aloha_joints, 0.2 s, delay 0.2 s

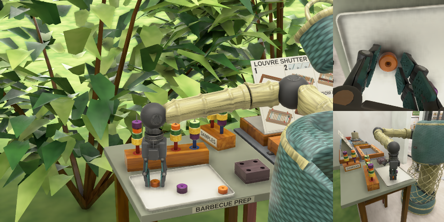R joints 96 1 84 88 97 84 -72, 654 280 30, 0 0 -100, -37 -93 0, 39. Torso joints 567. Camera -918 760 891, 89 -30 -35, -32 -95 -1
[1.680, 0.016, 1.460, 1.537, 1.684, 1.469, -1.254, 0.35, 0.567]

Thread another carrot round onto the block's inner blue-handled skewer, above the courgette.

[1.680, 0.016, 1.459, 1.538, 1.683, 1.468, -1.253, 0.22, 0.567]
